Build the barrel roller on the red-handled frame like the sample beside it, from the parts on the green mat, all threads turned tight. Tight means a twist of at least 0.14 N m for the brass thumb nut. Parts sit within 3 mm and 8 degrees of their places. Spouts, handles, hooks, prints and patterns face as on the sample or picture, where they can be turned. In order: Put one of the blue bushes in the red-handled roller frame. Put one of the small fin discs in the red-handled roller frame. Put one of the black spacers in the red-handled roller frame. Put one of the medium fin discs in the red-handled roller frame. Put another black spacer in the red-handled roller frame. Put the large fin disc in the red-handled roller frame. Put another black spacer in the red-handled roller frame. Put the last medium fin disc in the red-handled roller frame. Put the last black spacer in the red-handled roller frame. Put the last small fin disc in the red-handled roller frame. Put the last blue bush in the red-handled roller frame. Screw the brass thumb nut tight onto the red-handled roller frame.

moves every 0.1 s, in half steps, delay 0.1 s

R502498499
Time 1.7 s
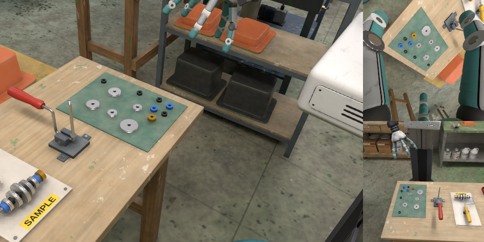C540 R521597458460590482420476556158t500410647i585472647m553573647r447573647l415472647e584457423

B504500500
B514500500
R501500502 B525500500
B533500500
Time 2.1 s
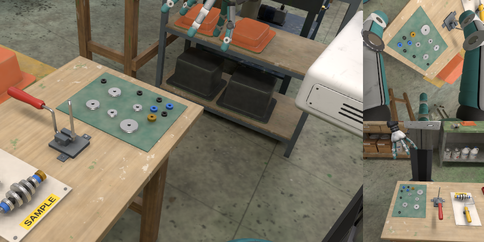C540 R519596459460590483421475555158t500410647i585472647m553573647r447573647l415472647e582457424

B533500500
B527500500
B514500500
hold
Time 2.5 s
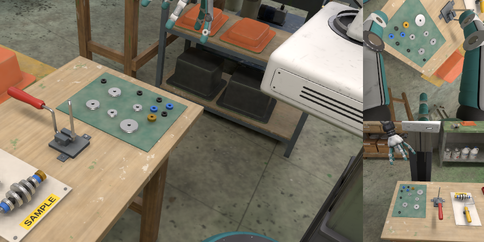C540 R507598468461590482420476556158t500410647i585472647m553573647r447573647l415472647e571458432

hold
hold
hold
hold
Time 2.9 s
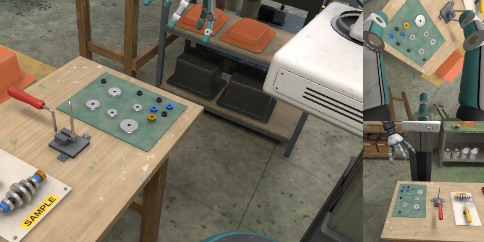C540 R509597466460590483421476556158t500410647i585472647m553573647r447573647l415472647e571457432

hold
hold
hold
hold
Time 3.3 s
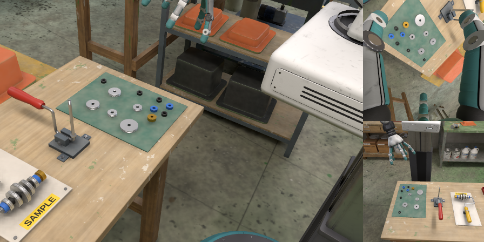C540 R508597467460590482420476556158t500410647i585472647m553573647r447573647l415472647e570458433

Ri503499499l497499499
Ri511497495l489497495
Ri514496493l486496493
Ri522493485l479493486
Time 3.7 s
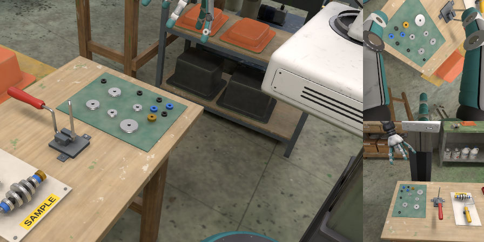C540 R508597467460590482420476556158t500410647i592470644m553573647r447573647l408470644e570458433

Rl483494488
Ri512496490l488496490
Ri507498494l493498494
hold
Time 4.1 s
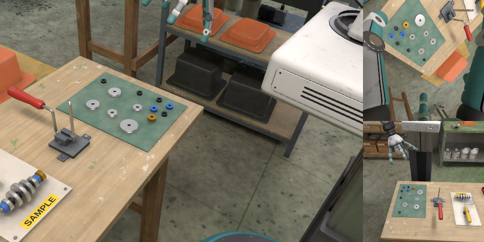C540 R508597467460590482420476556158t500410647i610464631m553573647r447573647l390464631e570458433

Rt500501500i502499499
R503508503503500497500t500504500m498497500r502497500l498499498
R504520509504502489500t500507500m496494500r504494500
R507544515505504482500t500510500m494492500r506492500
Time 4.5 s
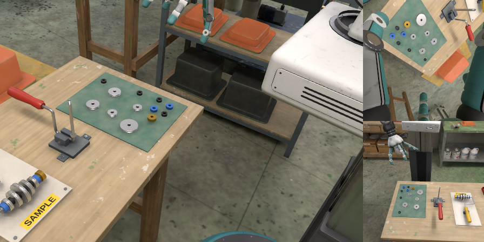C540 R508599467462591484420477555158t500413647i613463629m551571647r449571647l388464630e570458433

R510570522509506476500t500510500m494491500r506491500
R508590523512508473500t500508500m494491500r506491500
R507600521512508473500t500506500m494491500r506491500
R504594514512508473500t500505500m493491500r507491500
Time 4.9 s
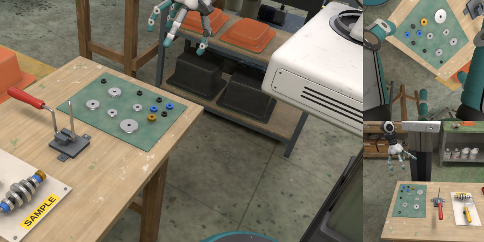C540 R510615472479597491420488558133t500425647i613463629m544560647r456560647l387463629e561464440

R503582507512508473500t500506500m493491500r507491500
R503558501511506477500t500507500m493491500r507491500
R502536499508504483500t500508500m494491500r506491500
R502516499504504489500t500508500m493491500r507491500
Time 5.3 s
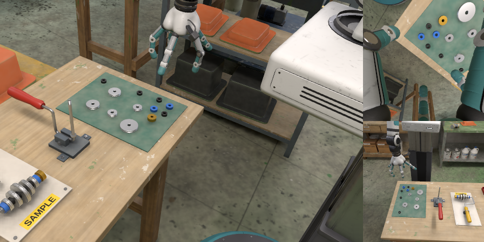C540 R510631474496600499421498561110t500432647i613463629m536549647r464549647l387463629e547476445

R504506500502502495500t500508500m493491500r507491500
Rt500508500m493491500r507491500
Rt500508500m493490496r507490496
Rt500509500m493490492r507490492
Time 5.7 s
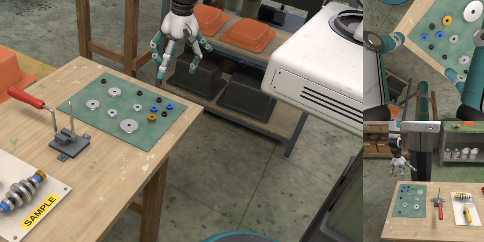C540 R511633474500600500422500562086t500442647i613463629m528539647r472539647l387463629e544478445

Rt500510500m493491489r507491489
Rt500511498m494492489r506492489
R504496500t500511494m494492493r506492493
Rt500511491m498497497r502497497
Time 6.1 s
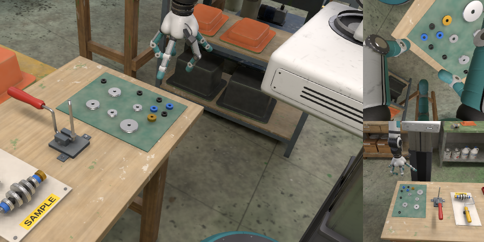C540 R511633474500600500422500562058t500455646i613463629m519527635r481527635l387463629e544478445

Rt500511489m498497499r502497499
Rt500510491m498497499r502497499
Rt500510495
Rt500502501i499500501m497496498r503496498l501500501
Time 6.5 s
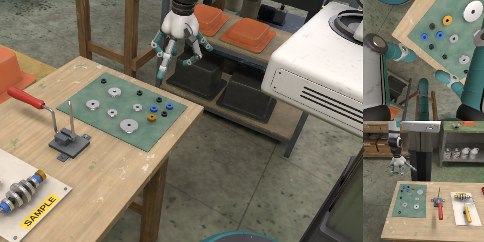C540 R511632474500600500422500562042t500469634i613463629m516523633r484523633l387463629e545478445

R502502499t500495502i499500500m499499500r501499500l500500499
R502514499t500498499e500516500
R502528499t500503498l499500499e500532500
R503540501t500505496m498497498r502497498l498500498e498542501
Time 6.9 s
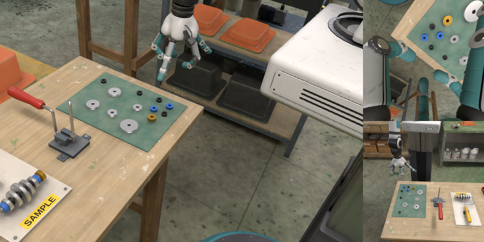C540 R511635474500600500422500562039t500469634i609464632m515521632r485521632l390464632e544479445

R503550501t500513492i501500499m494491494r506491494l500501500e495548504
R502550499t500503499i504499496m499499500r501499500l497499497e495550504
R502544499t500499502i504499496m502503502r498503502e498544501
R503538501i504499497l494498494e500540500
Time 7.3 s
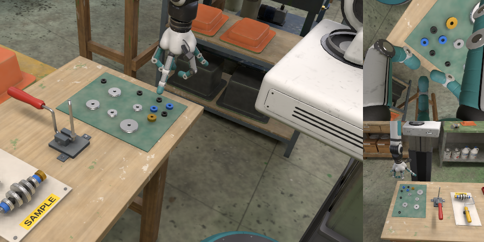C540 R511645474500600500422500562026t500477630i608465634m512517630r488517630l392465633e544489446

R504536500t500498502l496499496e500540500
R504536498l496499496e502538499
R502538499i503499497e502540499
R502540499e500544500
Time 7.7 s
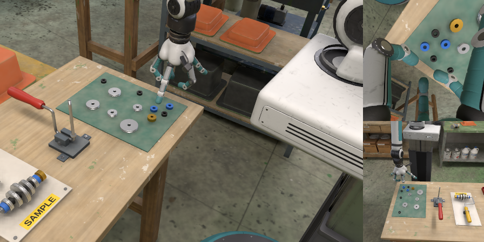C540 R511654474500600500422500562035t500474633i611464631m515521632r485521632l390465632e544498446

R503540501e500544500
R503534501e503538497
R502520499e505526496
hold
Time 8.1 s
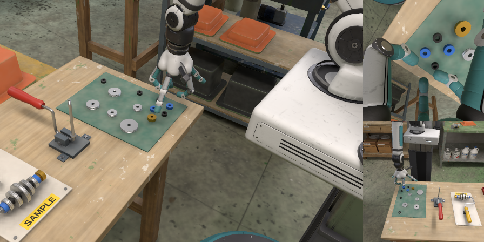C540 R511662474500600500422500562035t500474633i613463629m515521632r485521632l390465632e544507446

hold
hold
hold
hold
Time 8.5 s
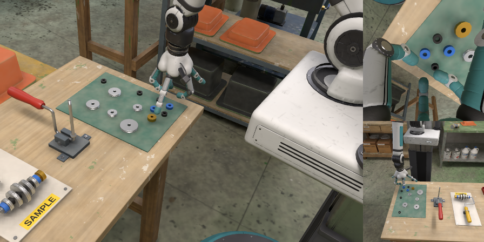C540 R511662474500600500422500562035t500474633i613463629m515521632r485521632l390465632e545508445

R498508501
R496518502
R498536501
R502550499
R502552499l496498496
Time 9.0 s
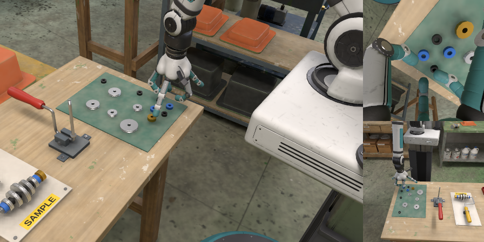C540 R510666474500600500422500562035t500474633i613463629m515521632r485521632l390465632e542511447

R503544501
R503530501l497499497
R502518499l499500499
R502508499
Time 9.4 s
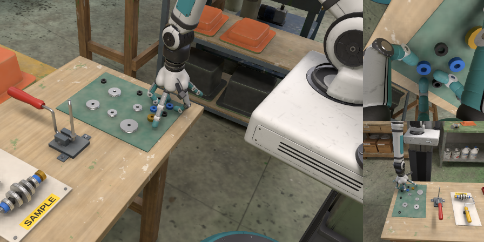C540 R510676474500600500422500562035t500474633i613463629m515521632r485521632l387463629e538518451

hold
hold
Rt500503500m499498500r501498500
R503500501500498500500t500505500m498496500r502496500
hold
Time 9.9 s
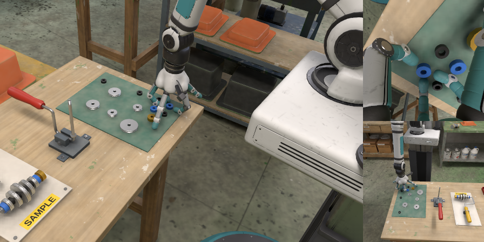C540 R510677474500600500422500562035t500475632i613463629m515521632r485521632l389464631e538519451

Rt500504500m497496500r503496500
R502500499500498500500t500504500m497497500r503497500
Rm497497501r503497501
Rt500504501m497497501r503497501
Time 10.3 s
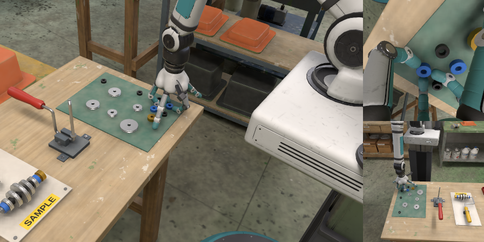C540 R510677474500600500421500561024t500480632i613463629m512516632r488516632l389464631e538519451

R504498498t500499500m499498500r503496500
R504490498500498500500t500501499m499499499r501499499l499499499
R504476498t500503497i496501503m498498497r501498497l501500501
R499450498t500506495i494502505m497497496r502497496l504501504
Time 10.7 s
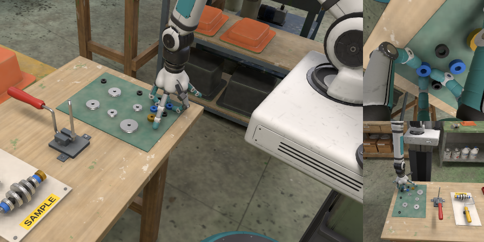C540 R510676474500600500420500560021t500481633i613463629m511515633r490514633l389464631e538518451

R495428494t500505496i494502505l507502506
R487412486t500505497i494502505m498496498l507502506
R477406478i494502505l506502505
R463410468500498500500i494502504l505502504
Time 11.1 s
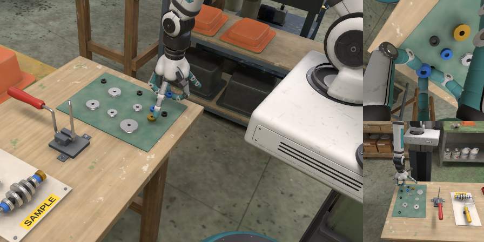C540 R508662473500600501420500560019t500482631i606465635m510515631r489514632l394465635e543508444

R453418460i494502504l504502503
R445428453i494502504
R438436447i493502504
R434444442498498501500i493502504l502500501
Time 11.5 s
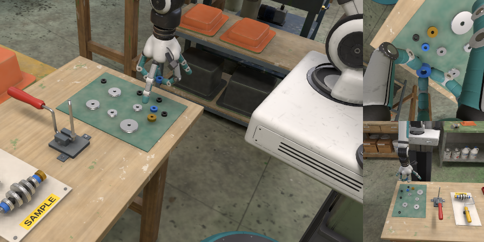C540 R498645464500600501420499559019t500483632i599468640m511514632r490514632l400468640e548498433

R431452441i493502504
R429460440t500504498i494502503l503501501
R427466437500498500500l503501502
R424472436l504501502
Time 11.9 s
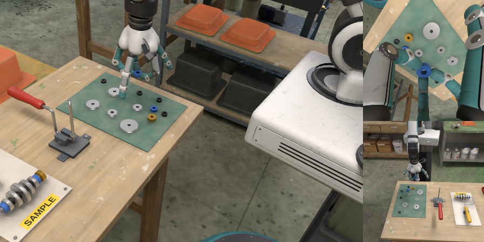C540 R483634451500600501419499559019t500482632i591470644m511514632r490514632l402468641e546496424

R424476436498498501500l505501502
R424480436l503501501
R427484437l503501501
R430488440l503501502
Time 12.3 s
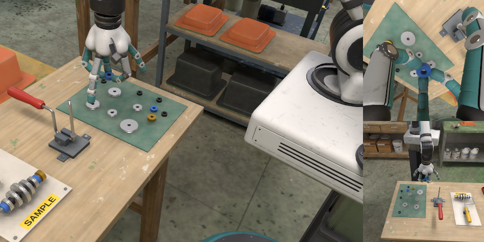C540 R466629437500600500418500558019t500482632i589471645m511514632r490514632l408470644e540499417

R435492444500498500500
R445496453
R459496464499498503500
R474496477
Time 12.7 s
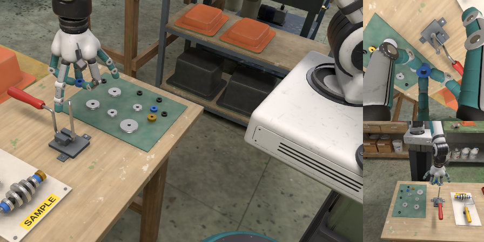C540 R452628425501600501418500557019t500482632i589471645m511514632r490514632l410470645e533505412

R485498487
R495498494
hold
hold
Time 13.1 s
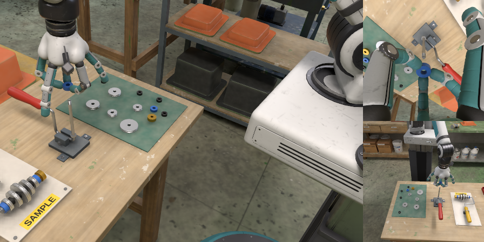C540 R447628421500600500417500556019t500482632i589471645m511514632r490514632l411471645e531506411

hold
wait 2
R503498503
hold
hold
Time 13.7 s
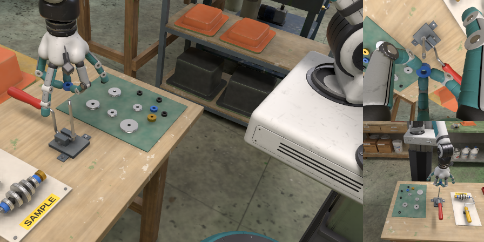C540 R447628421499600500417500556019t500482632i589471645m511514632r490514632l411471645e531506411

hold
R502504499
R502514499
R503526501
R503532501t500505497m497496497r502498499l500500499
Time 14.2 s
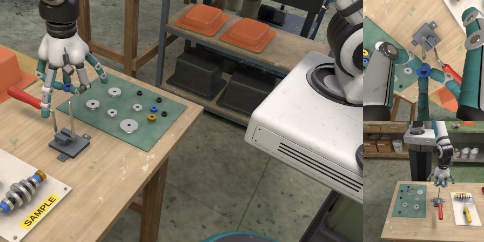C540 R447629421500600500417500556019t500482632i589471645m511514632r490514632l411471645e530507411

R503526501
R503516501
R503506501
hold
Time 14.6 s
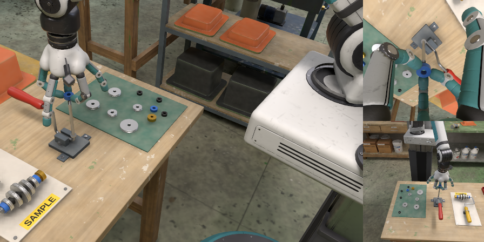C540 R447635421500600500417500556019t500483632i589471645m510515632r489514632l411471645e528510411

hold
R503502501
R503506501
R504510500
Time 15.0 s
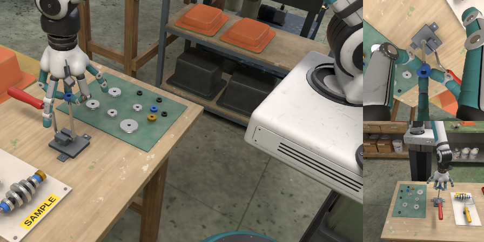C540 R447636422500600500417500556019t500483632i589471645m510515632r489514632l411471645e527510411

R504516500
R502530499
R502544499
R503552501
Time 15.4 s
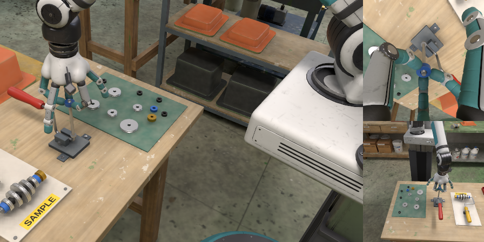C540 R447642421500600500417500556019t500483632i589471645m510515632r489514632l411471645e526512412

R503554501500500500500
R503552501
R503548501
R504536500
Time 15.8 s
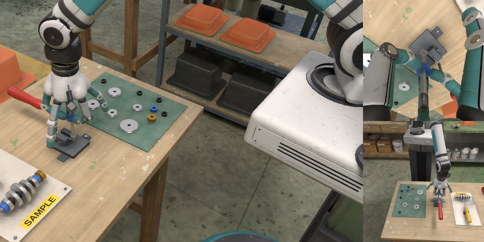C540 R447654422500600500417500556019t500483632i589471645m510515632r489514632l411471645e521519412

R503522501
hold
R503500501r502497497l500500501
hold
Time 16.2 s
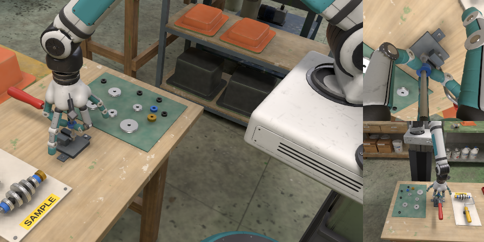C540 R447658422500600500417500556019t500483632i589471645m510515632r489514632l411471645e519523413

hold
R504498500500498500500t500502499m499498499r501498500l501500500
Rt500501500m500499500r500500501l500500499
Rt500499500m500501500r500501500
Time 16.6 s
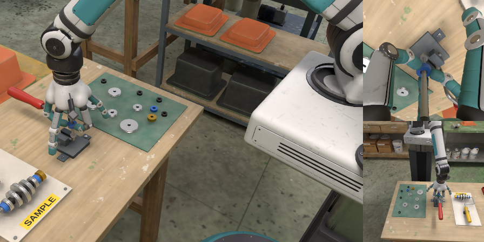C540 R447658422500600500417500556020t500482632i589471645m510515632r489514632l411471645e519523413

R502498499500498500500m500501500
Rt500499499m501501499r499501499
Rt500499500r499501500
Rt500495500i502500499m503504500r497504500l498500500
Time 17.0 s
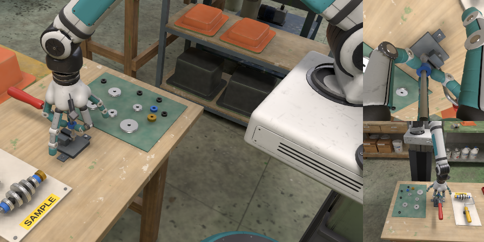C540 R447658421500600500416500555023t500481632i589471645m511516632r488516632l410471644e519523412

R503496501500498500500t500491500i512496493m505507500r495507500l490497495
R503488501i513496492l487496492
R503478501i513496492m503504500l487496492
R503460501i511496492l488496491
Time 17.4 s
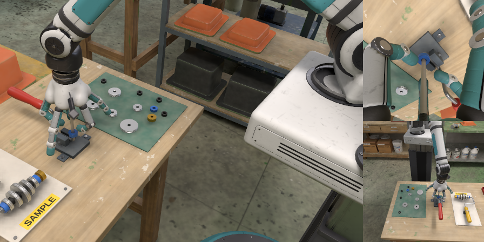C540 R447657421500600500416500554038t500473632i599468639m516522632r484522632l401468639e519522412

R503442501i508497494l491497493
R503424501500492500500i507498494l493498494
R505418502500484500500i505498496
R507424506500474500500i504499497l497499497
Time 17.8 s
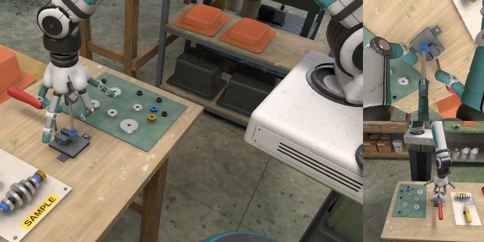C540 R447644422500600500414500551040t500472632i609465632m516523632r483523632l390464631e523516412

R513440514500468500500
R528460533500464500500i501500499
R543478551500464500500
R553498562500464500500
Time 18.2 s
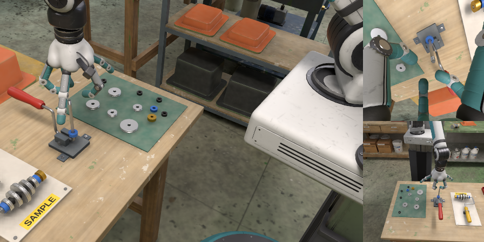C540 R451633426500600500404500529040t500472632i612464629m516523632r483523632l388463629e530508413

R557512566500464500500
R557522566500464500500
R557530566500464500500
R553538563500464500500
